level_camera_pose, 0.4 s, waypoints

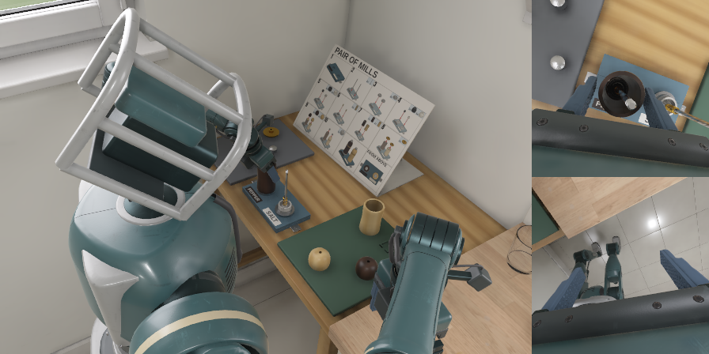R 204 653 394, 0 100 0, 32 0 -95, 110. L 16 887 1043, 34 90 27, 62 0 -79, 67. Base. Camera 977, 1 66 75, 100 -2 0
R551663348500600500532500405110 L504722511534590527562500421067 B500500500

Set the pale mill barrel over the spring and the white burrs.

L510697508535590526560500420067
